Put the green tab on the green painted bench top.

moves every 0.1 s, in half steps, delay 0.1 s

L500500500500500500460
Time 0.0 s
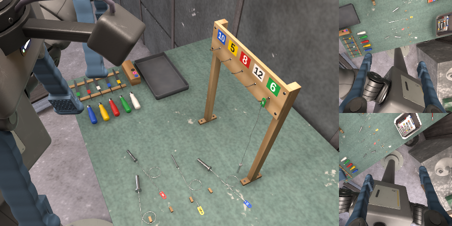C549 R469564290500600500505500400124e427527223 L469574352500600500505500400124e472541429

L508504501501498496460
L522510498503496491460
L546520498505492481460
L575530497507490472460
L595536496510486464460
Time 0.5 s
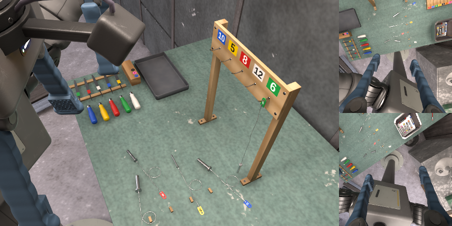C549 R469564290500600500505500400124e427527223 L474576352507600502508501400084e473541429

L605540496511484460460
L607542496511484456460
L609542496511484456478
L609542496511482456500
L611542495511482456500
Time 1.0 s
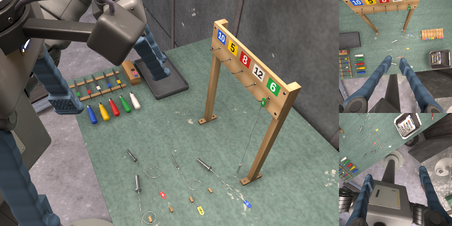C549 R469564290500600500505500400124e427527223 L497585351535593512521505402022e475540426

L609540496510484454500
L609542498510484454500
L607540496510484454500
L607540496511484456500
L599536495511486460500
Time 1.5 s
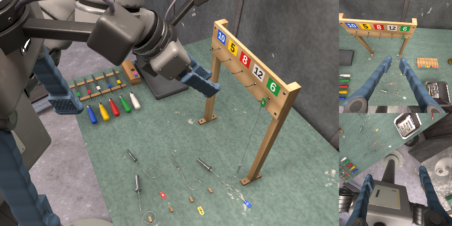C549 R469564290500600500505500400124e427527224 L520594350560576526535504407022e481539418

L588532495510488464500
L568526496507490470500
L546518498505494479500
L526510500502496487500
hold
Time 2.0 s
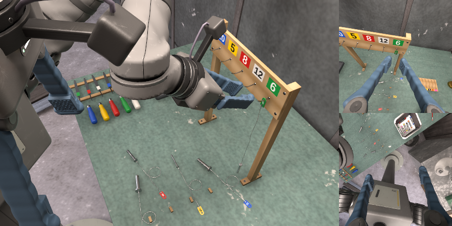C549 R469564290500600500505500400124e427527224 L536600350573559536544501410022e487539407

hold
hold
L502502500
L507508503
L513516506
L525532514
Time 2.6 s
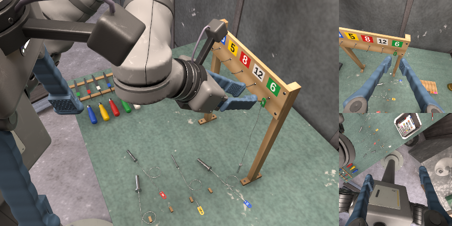C549 R469564290500600500505500400124e427527223 L538601350573558536544500410022e488539406

L536544518
L543550523
L544548523
L540540522
L534532519
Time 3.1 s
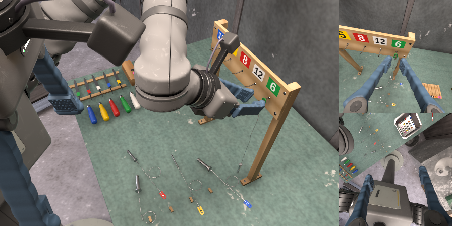C549 R469564290500600500505500400124e427527223 L546611354573558536544500410022e491546409

L525520514
L518512509
hold
hold
hold
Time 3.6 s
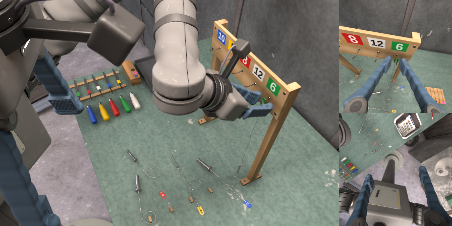C549 R469564290500600500505500400124e427527223 L550614356573558536544500410022e492549411

L500500500500500500478
hold
hold
hold
hold
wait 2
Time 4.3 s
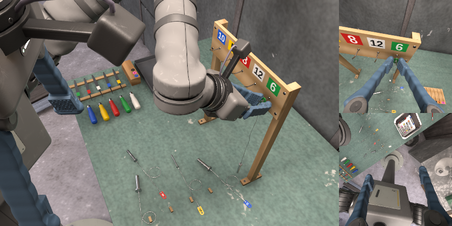C549 R469564290500600500505500400124e427527223 L550614356573558536544500410011e492549411

hold
hold
L498498498
L493498497
L491498495
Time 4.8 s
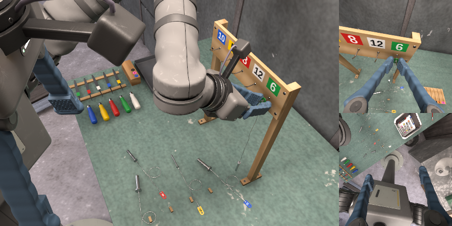C549 R469564290500600500505500400124e427527223 L550614356573558536544500410011e492549411

L487498494
L486496492
L485492493
L482490491
L480488491
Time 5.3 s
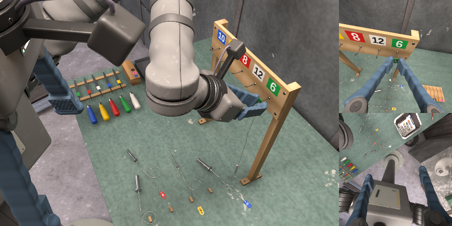C549 R469564290500600500505500400124e427527223 L547613355573558536544500410011e492547409

L478488490
L478486490
L478486490
L480488489
L482490491
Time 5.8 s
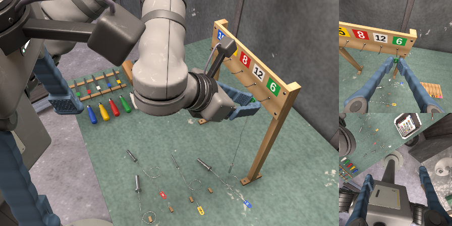C549 R469564290500600500505500400124e427527224 L542610352573558536544500410011e491544407

L485494493
L491496495
hold
hold
L500500500
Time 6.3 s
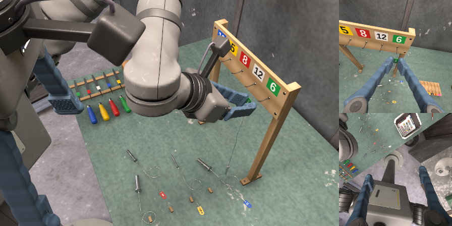C549 R469564290500600500505500400124e427527224 L540609351573558536544500410011e490543406

hold
hold
hold
hold
hold
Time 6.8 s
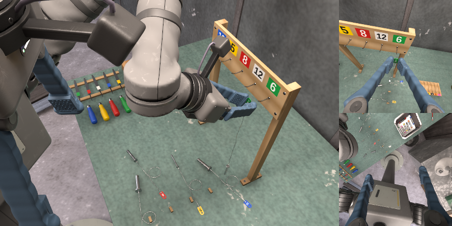C549 R469564290500600500505500400124e427527223 L540609351573558536544500410011e490543406

L497500507
L494500513498498500500
L490500524494496503500e493512532
L485500531493494505500e489516542
L478500540490492510500
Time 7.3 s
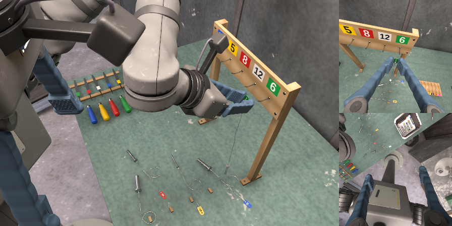C549 R469564290500600500505500400124e427527223 L539609354572559536545499411011e490543409

L474500547488490510500
L467500554486486513500
L464500561484486515500
L458500564483484517500
L455502567481484518500
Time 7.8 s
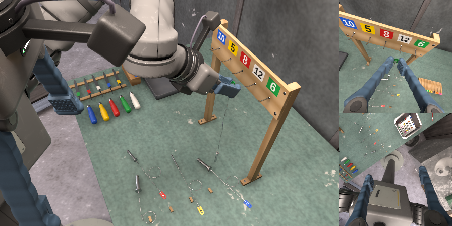C549 R469564290500600500505500400124e427527223 L532609365564569535553494415011e484548422

L450510565481482519500
L448520564481482519500
L449534557481482519500
L448546553479482518500e467582567
L449560545481482518500e474592559
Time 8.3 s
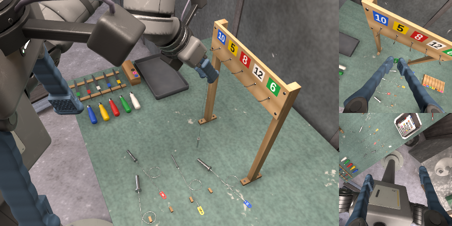C549 R469564290500600500505500400124e427527223 L522613379549582530564490424011e475559440

L450572541481482518500
L454584538481484519500
L454594538481484519500
L454600542479484520500
L453604545479482518500
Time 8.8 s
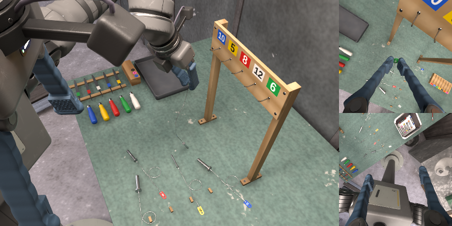C549 R469564290500600500505500400124e427527223 L510633389532592521575489435011e465585454

L454604549479482518500e412614543
L454606552481484518500e397596538
L457604558483484517500e386578534
L459604560481484518500e383562526
L461604559481482518500e386550520
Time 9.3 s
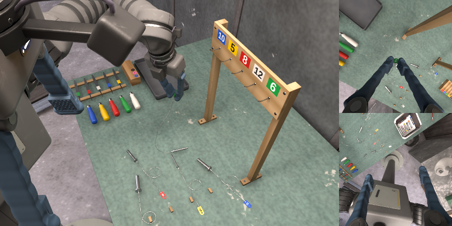C549 R469564290500600500505500400124e427527223 L502653399518598511584491446011e449603461

L463604557481482518500e393536512
L467604554480484516500e406526508
L470604552480484516500
L472600547482486515500e435512501
L475594545484486513500e449508499
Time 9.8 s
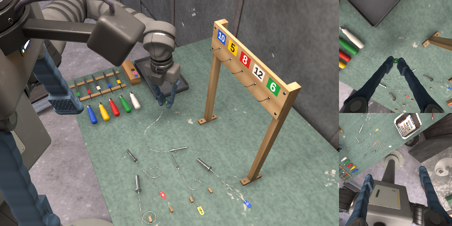C549 R469564290500600500505500400124e427527223 L494678412503600496591496459011e424612464

L478582540486488511500e461510499
L481572534488488510500e471514497
L486558527489492508500e481516497
L491546518493494507500e489514498
L496532511495496505500e495510497
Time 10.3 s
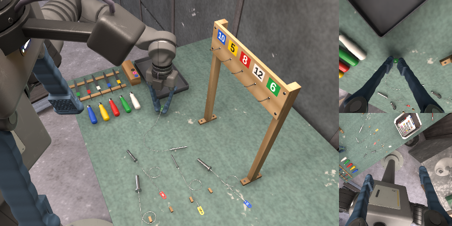C549 R469564290500600500505500400124e427527223 L490694419496599487594499466011e418615463

L497520505
L498510502
L500504502500498500500
hold
hold
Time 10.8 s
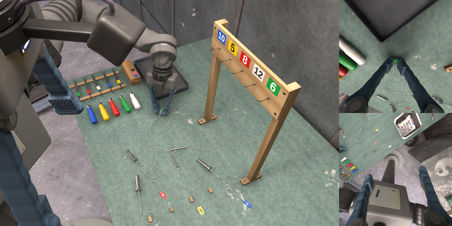C549 R469564290500600500505500400124e427527223 L490696420495599485595500468011e418615463

hold
L500500500500500500513
hold
hold
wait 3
L500492500
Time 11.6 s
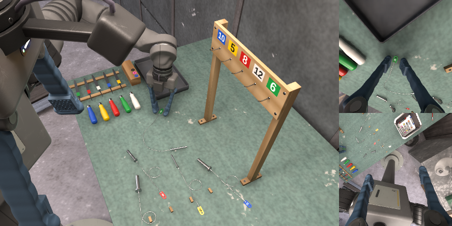C549 R469564290500600500505500400124e427527223 L490696420495599485595500468024e418615463

L500478500
L500450500
L500418500e492482503
L500392498e492478503
L500378498e497476505
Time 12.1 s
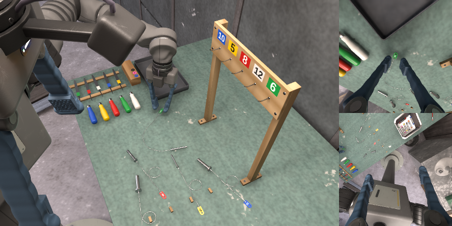C549 R469564290500600500505500400124e427527223 L490689420495599485595500468024e417613464

L500388498e503474506
L500412500e507478505
L500444500
hold
hold
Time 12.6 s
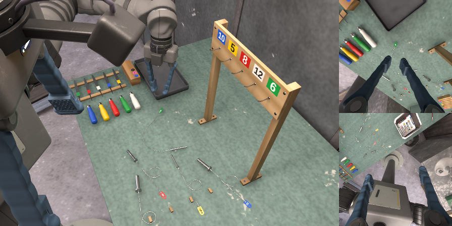C549 R469564290500600500505500400124e427527223 L490667420495599485595500468024e417608465

hold
L500500500
hold
hold
hold
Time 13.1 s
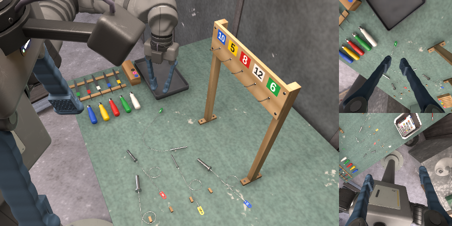C549 R469564290500600500505500400124e427527223 L490666420495599485595500468024e417608465

hold
hold
hold
hold
hold
